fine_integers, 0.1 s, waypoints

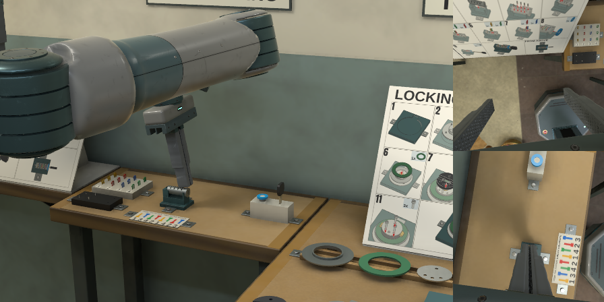R 699 -154 56, 1 -18 -98, -100 8 -2, 1. L 612 272 307, 0 0 -100, 0 -100 0, 128. Camera -634 -754 590, 89 34 -31, 35 -94 -2
69925,-15420,5557,20419,-22227,2114,147,61201,27184,30661,31400,23,-17,12800

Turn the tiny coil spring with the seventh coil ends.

70185,-15554,5557,20551,-22526,2641,206,61302,27164,30618,31392,29,-26,12800
